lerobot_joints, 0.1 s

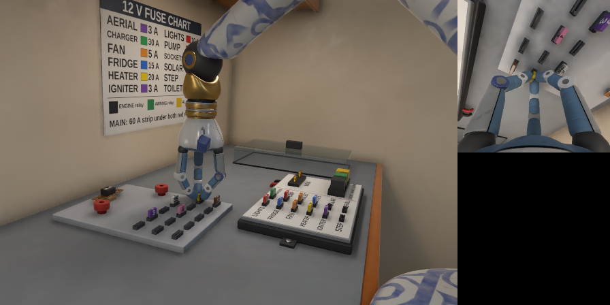R joints 9 40 9 86 -8 55 -15, 588 -29 34, 0 -1 -100, 95 30 0, 5, tips 0 -11 147, 8 6 146, -8 6 145. Torso joints 503. Base. Camera 145 435 254, 61 -76 -21, -77 -63 5
{"j1.pos": 9.1, "j2.pos": 39.7, "j3.pos": 9.1, "j4.pos": 85.5, "j5.pos": -7.5, "j6.pos": 55.3, "j7.pos": -15.1, "grip.pos": 4, "thumb_x.pos": 0.0, "thumb_y.pos": -11.1, "thumb_z.pos": 146.7, "index_x.pos": 8.4, "index_y.pos": 6.2, "index_z.pos": 145.5, "middle_x.pos": -8.3, "middle_y.pos": 6.2, "middle_z.pos": 145.2, "t1.pos": 503.1, "forward.pos": 0.0, "left.pos": 0.0, "turn_left.pos": 0.0}

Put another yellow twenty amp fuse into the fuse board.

{"j1.pos": 9.1, "j2.pos": 39.3, "j3.pos": 9.2, "j4.pos": 85.4, "j5.pos": -7.4, "j6.pos": 55.7, "j7.pos": -15.2, "grip.pos": 0, "thumb_x.pos": 0.0, "thumb_y.pos": -0.6, "thumb_z.pos": 141.1, "index_x.pos": -2.4, "index_y.pos": -1.4, "index_z.pos": 138.8, "middle_x.pos": 1.4, "middle_y.pos": -1.2, "middle_z.pos": 138.6, "t1.pos": 503.2, "forward.pos": -0.1, "left.pos": -0.2, "turn_left.pos": 0.0}
